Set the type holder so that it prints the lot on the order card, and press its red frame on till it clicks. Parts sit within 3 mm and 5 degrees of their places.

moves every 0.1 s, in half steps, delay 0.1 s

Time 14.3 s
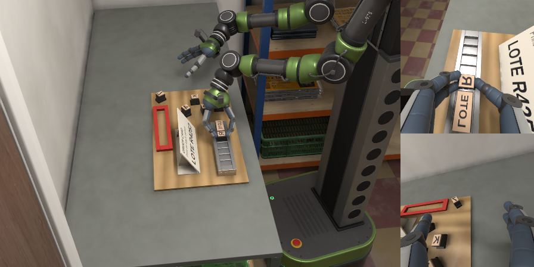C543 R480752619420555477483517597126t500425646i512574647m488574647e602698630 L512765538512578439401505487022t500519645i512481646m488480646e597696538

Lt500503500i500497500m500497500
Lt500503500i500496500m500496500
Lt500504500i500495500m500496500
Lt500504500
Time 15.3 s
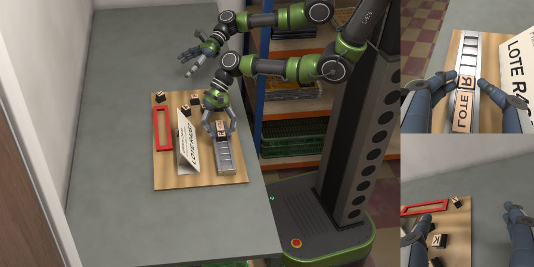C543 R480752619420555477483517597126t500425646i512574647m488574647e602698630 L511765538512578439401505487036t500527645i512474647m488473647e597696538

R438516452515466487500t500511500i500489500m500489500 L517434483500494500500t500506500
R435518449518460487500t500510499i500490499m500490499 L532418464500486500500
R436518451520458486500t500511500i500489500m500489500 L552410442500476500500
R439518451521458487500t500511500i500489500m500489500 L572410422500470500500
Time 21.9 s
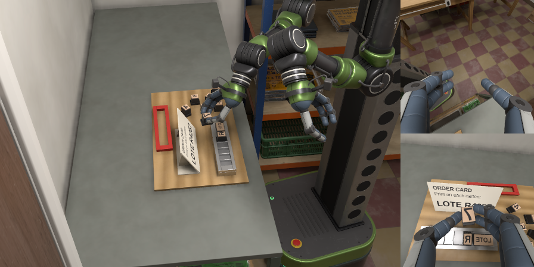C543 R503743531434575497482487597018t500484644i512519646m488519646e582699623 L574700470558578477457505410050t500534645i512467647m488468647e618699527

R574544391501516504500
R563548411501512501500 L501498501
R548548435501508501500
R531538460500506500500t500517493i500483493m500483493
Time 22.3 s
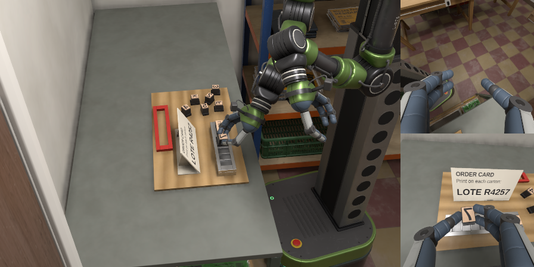C543 R514750513432573505491485599018t500484644i512519646m488519646e579696609 L574700470558578477457505410050t500534645i512467647m488468647e618699527

hold
R507510496
hold
hold
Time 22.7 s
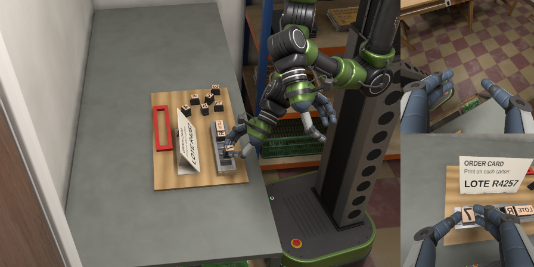C543 R518755508432573507494485599017t500484644i512518646m488519646e579694603 L574700470558578477458505410050t500534645i512467647m488468647e618699527

hold
hold
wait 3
R500498506
hold
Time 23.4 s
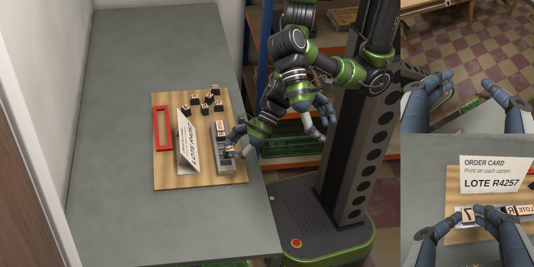C543 R518755508432573507494485599017t500484644i512518646m488519646e579694603 L574700470558578477458505410050t500534645i512467647m488468647e618699527

hold
hold
hold
R497498503501500501500
R493500504503502503500
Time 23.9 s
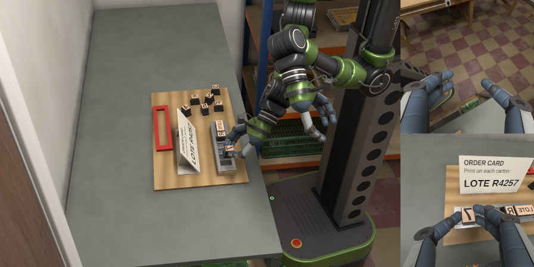C543 R518755508432573507494485599017t500484644i512518646m488519646e579694603 L574700470558578477458505410050t500534645i512467647m488468647e618699527

R493512504
R494528506
R493536504
R492538506
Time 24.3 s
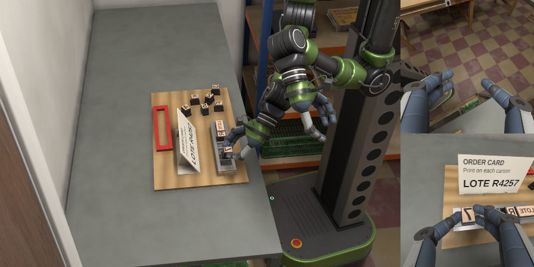C543 R516757509432572509495484599017t500484644i512518646m488519646e579694602 L574700470558578477458505410050t500534645i512467647m488468647e618699527

R493530504
R497522503
R504512499499500499500
R510506499497500497500
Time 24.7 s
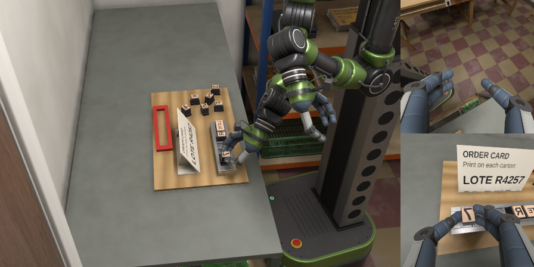C543 R515762509431572509495484599017t500484644i512518646m488519646e578693600 L574700470558578477458505410050t500534645i512467647m488468647e618699527

R508504500493500493500
R504504504487500490500
R499504507484500487500
R497504508484500487500
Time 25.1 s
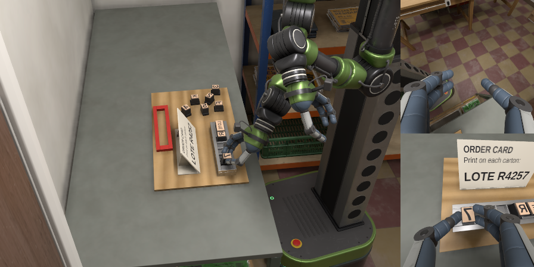C543 R516763508434575506495488599017t500484644i512518646m488519646e578693601 L574700470558578477458505410050t500534645i512467647m488468647e618699527

R497506508
R496508507494500494500
R499508504
Rt500516494
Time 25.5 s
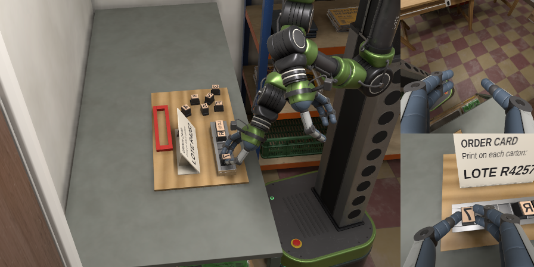C543 R516764509438578501494494600017t500484644i512518646m488519646e577694604 L574700470558578477458505410050t500534645i512467647m488468647e618699527

hold
hold
hold
Rt500509497i500492497m500491497
Rt500501500i500501500m500500501
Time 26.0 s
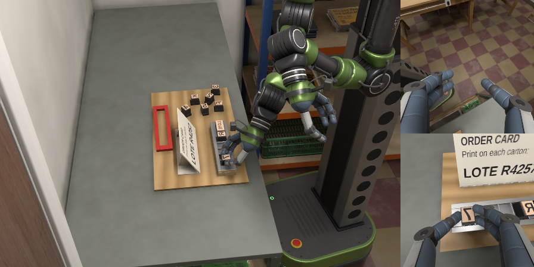C543 R515765509438579501494494600017t500483645i512518646m488518646e577694604 L574700470558578477458505410050t500534645i512467647m488468647e618699527

Rt500499500i500502500m500502500
Rt500498500i500503500m500503500
R500498503t500497499i500503500m500503499
hold
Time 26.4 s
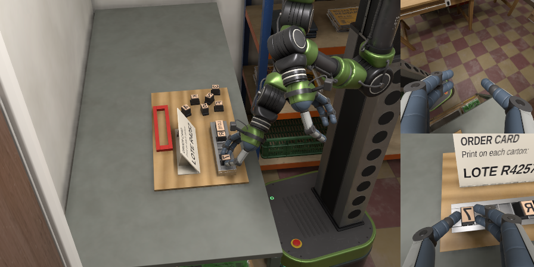C543 R515765509438579501494494600023t500480645i512520646m488521646e577694604 L574700470558578477458505410050t500534645i512467647m488468647e618699527

Ri500501500m500501500
Rt500499500
Rt500498501
Rt500497501i500501500
Ri500501501m500501501
hold
Ri500501500
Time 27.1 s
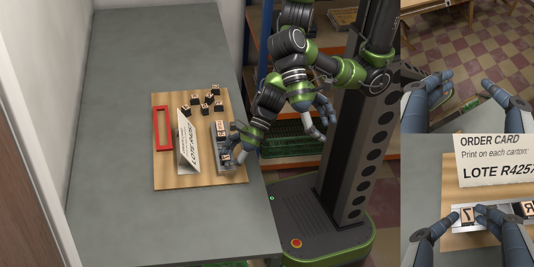C543 R515765509438579501494494600030t500476645i512523646m488524647e577694604 L574700470558578477458505410050t500534645i512467647m488468647e618699527

Ri500501500
R503496503t500495500i500505500m500504500
R503482503t500490500i500510500m500509499
R501464507
R499446524494502503500m500506500
R495440548490506504500
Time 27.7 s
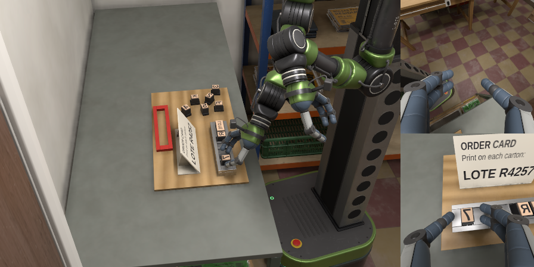C543 R515763509438579501494494600045t500468645i512531647m488530646e577694604 L574700470558578477458505410050t500534645i512467647m488468647e618699527

R490454586487512504500
R485470615489518503500
R482488634493522501500
R482496640496524501500
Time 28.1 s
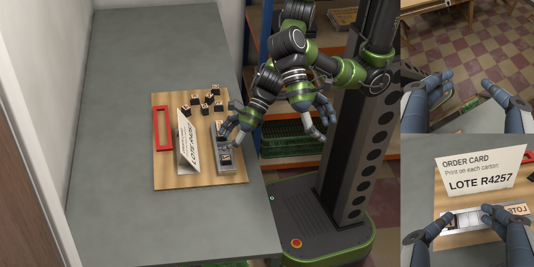C543 R514755522437578500501500600050t500466645i512533646m488533647e581698617 L574700470558578477458505410050t500534645i512467647m488468647e618699527

R484502641496524501500
R481504642497526500500
R481506642497528500500
R481506642499530499500
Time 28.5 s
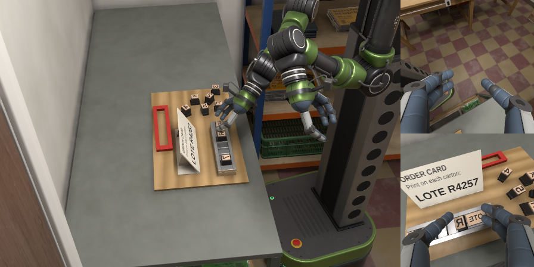C543 R510756545438578507514503599050t500466645i512533646m488533647e587699632 L574700470558578477458505410050t500534645i512467647m488468647e618699527

R484508641499532499500
R484510641500534500500
R482512640501536499500
R481512639501536499500
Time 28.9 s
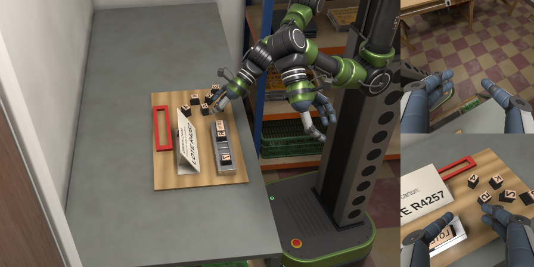C543 R507757568441579516531504595050t500466645i512533646m488533647e595699643 L574700470558578477458505410050t500534645i512467647m488468647e618699527

R482516632503536497500
R485518620503534497500
R489520596504528496500
R492522571503520497500
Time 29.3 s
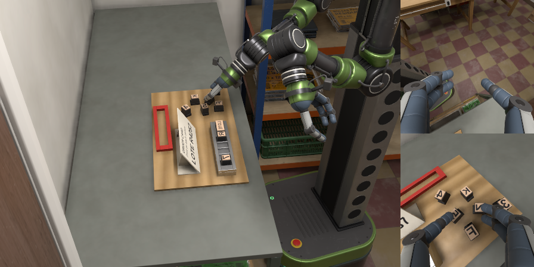C543 R505759586446580527547502588050t500466645i512533646m488533647e602697648 L574700470558578477458505410050t500534645i512467647m488468647e618699527

R495516542504512499500
hold
hold
hold
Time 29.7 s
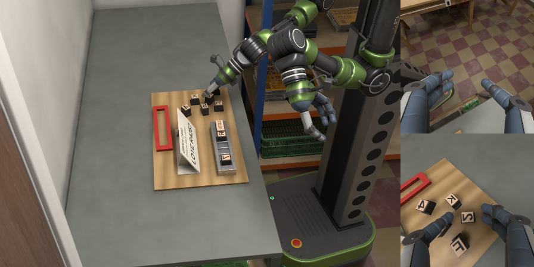C543 R503762596450580533555500584050t500466645i512533646m488533647e604697647 L574700470558578477458505410050t500534645i512467647m488468647e618699527

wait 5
R503500500
hold
hold
R503498500
hold
hold
R503518500491500489500t500505500i500495500m500495500
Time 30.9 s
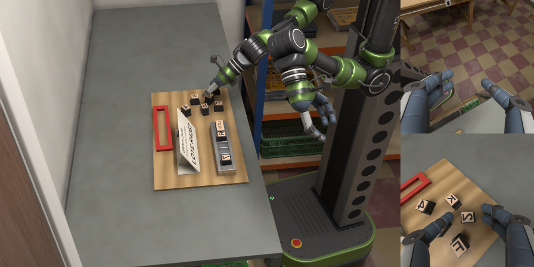C543 R503763596450580533555500583050t500466645i512533646m488533647e604697647 L574700470558578477458505410050t500534645i512467647m488468647e618699527

R501536499484498479500
R500542500484498479500t500505500i500495500m500495500
R500536500t500505500i500495500m500495500
Rt500505500i500495500m500495500
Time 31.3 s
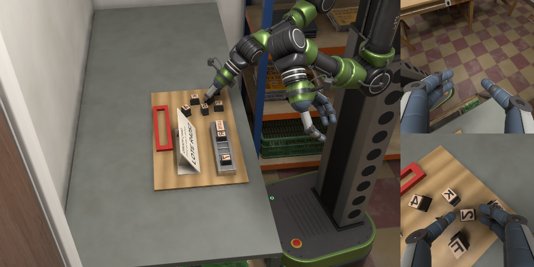C543 R504767595456585528555500584041t500471645i512529646m488528647e604697645 L574700470558578477458505410050t500534645i512467647m488468647e618699527

R503512500t500504500i500495500m500495500
Rt500504500i500495500m500495500
Rt500504500i500495500m500495500
Rt500504500i500495500m500495500
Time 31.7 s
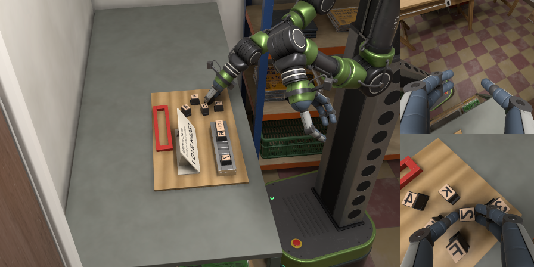C543 R504770595458587527554500584028t500477645i512522646m488522647e603698644 L574700470558578477458505410050t500534645i512467647m488468647e618699527

Rt500504500i500495500m500495500
Rt500504499i500498499m500497499
Rt500512496i500492497m500491497
Rt500519492i500486495m500485494
R501498501t500520491i500484494m500484494
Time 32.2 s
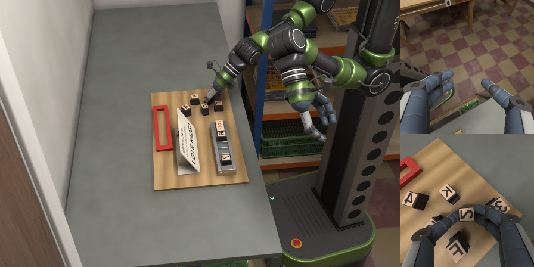C543 R504770595458587527554500584023t500479645i512520646m488519647e603698644 L574700470558578477458505410050t500534645i512467647m488468647e618699527

R501488501t500520492i500483494m500483494
R501472501500498500500
R504454493501488501500
R507442479503474500500m500482493
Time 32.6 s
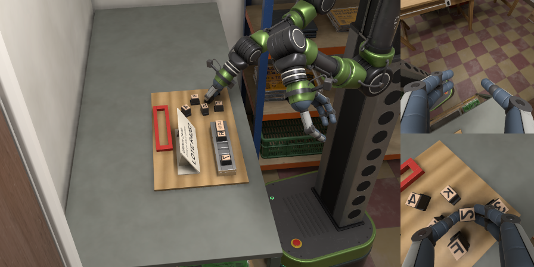C543 R504768595458587526554500584022t500480644i512520646m488519647e604697645 L574700470558578477458505410050t500534645i512467647m488468647e618699527

R510438465504462501500
R511440455504454501500
R513448450503450503500
R511454449503448503500
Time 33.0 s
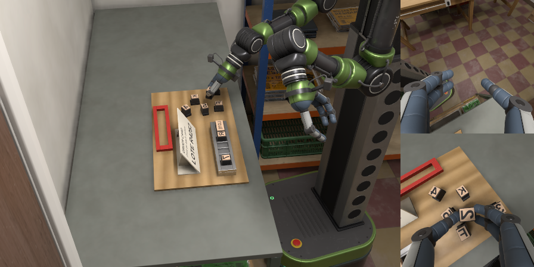C543 R505758589453586519536499593022t500480644i512520646m488519647e605697646 L574700470558578477458505410050t500534645i512467647m488468647e618699527

R511460449503448503500
R510466450503448503500
R510472450503448503500
R510476450503448503500
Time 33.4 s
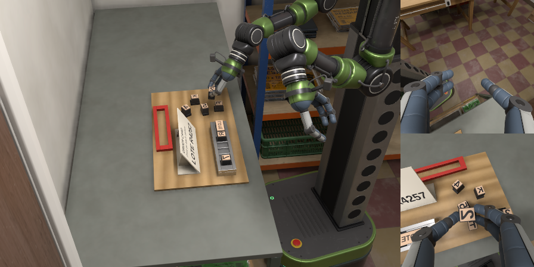C543 R506752581448585507508497600022t500480644i512520646m488519647e606697646 L574700470558578477458505410050t500534645i512467647m488468647e618699527

R510480450501450504500
R511484449501450504500
R511488449501450504500
R510490450500448503500
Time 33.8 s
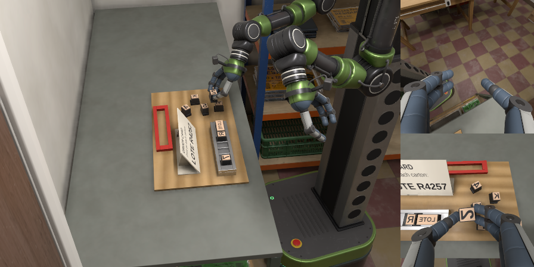C543 R507749572446584493480495598022t500480644i512520646m488519647e604697645 L574700470558578477458505410050t500534645i512467647m488468647e618699527

R510492450500448503500
R510494450500448503500
R511496452501448504500
R508496452501450504500
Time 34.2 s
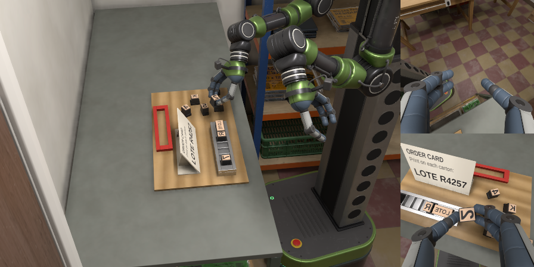C543 R509748564449583478453494588022t500480644i512520646m488519647e600698642 L574700470558578477458505410050t500534645i512467647m488468647e618699527

R511498452501450504500
R508498449500450503500
R510500450500448503500
R508498449499448504500
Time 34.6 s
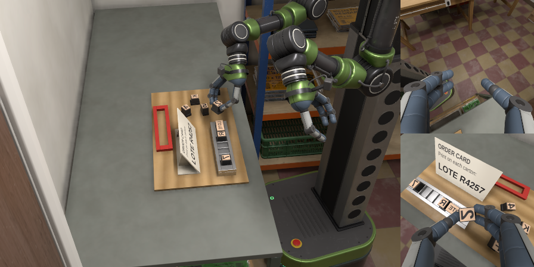C543 R510748555455582465431492572022t500480644i512520646m488519647e595699638 L574700470558578477458505410050t500534645i512467647m488468647e618699527

R508500449499448504500
R510500448499450504500
R508502446499450504500
R510502445499450504500
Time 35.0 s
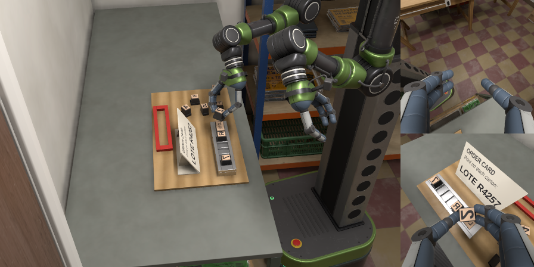C543 R511749547464581453413490549022t500480644i512520646m488519647e587699633 L574700470558578477458505410050t500534645i512467647m488468647e618699527

R508502441497448503500
R510502439497448503500
R511506435497448503500
R511512432497450503500
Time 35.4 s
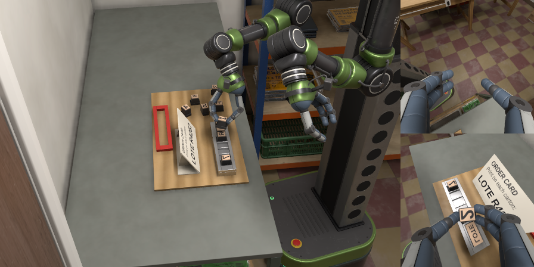C543 R513749538476580445404489526022t500480644i512520646m488519647e578699626 L574700470558578477457505410050t500534645i512467647m488468647e618699527

R511520435499454501500
R508528446499462501500
R507528465499472501500
R504518482
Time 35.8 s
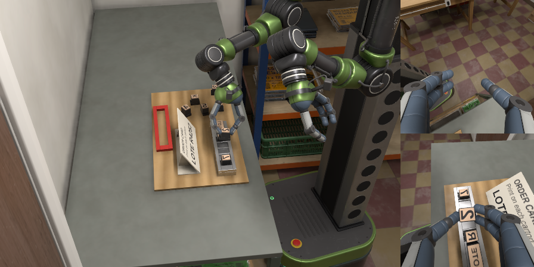C543 R514753527491579439401488499022t500480644i512520646m488519647e568696617 L574700470558578477457505410050t500534645i512467647m488468647e618699527

R503508494
Rt500518493
hold
hold
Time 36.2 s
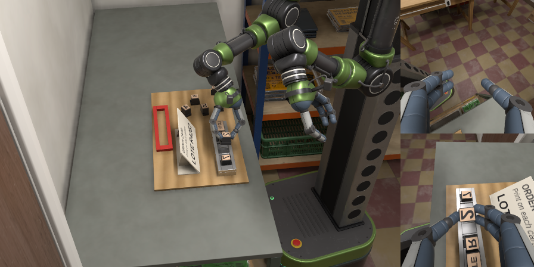C543 R515755525494579438401488494022t500480644i512520646m488519647e566695614 L574700470558578477458505410050t500534645i512467647m488468647e618699527

hold
hold
hold
R499514501501498499500
R496530501503496497500
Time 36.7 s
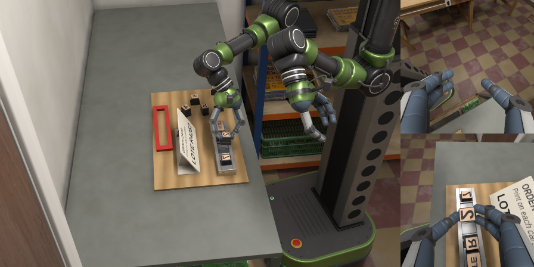C543 R515755525494579439401488494022t500480644i512520646m488519647e566695614 L574700470558578477458505410050t500534645i512467647m488468647e618699527

R492540500
R490538499
R493530499
R499522501
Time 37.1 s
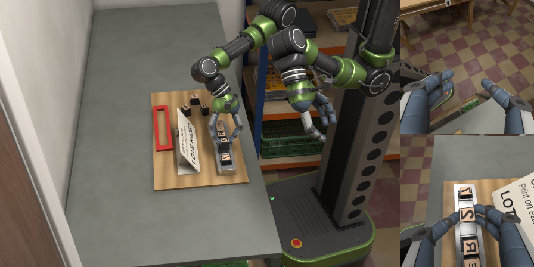C543 R514760525496579439401489492022t500480644i512520646m488519647e563693611 L574700470558578477458505410050t500534645i512467647m488468647e618699527

R501512507503500500500
R507506513504500499500
R504504510508500494500
R503504503513500493500
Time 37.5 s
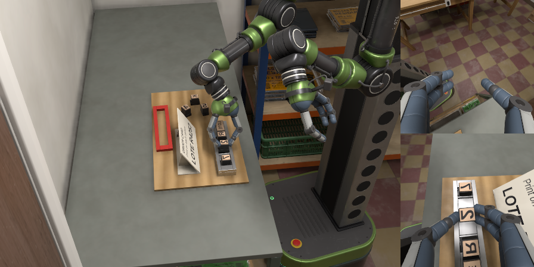C543 R513763525496580441401490492022t500480644i512520646m488519647e562693611 L574700470558578477458505410050t500534645i512467647m488468647e618699527

R499504499516500490500
R499506496517500491500
R497508497513500493500
R500508497
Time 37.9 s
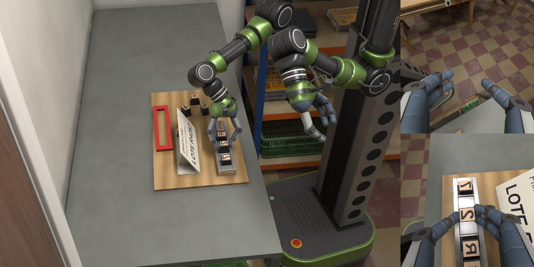C543 R513764525500585447400495492022t500480644i512520646m488519647e559691608 L574700470558578477458505410050t500534645i512467647m488468647e618699527

hold
R501502501
hold
hold
hold
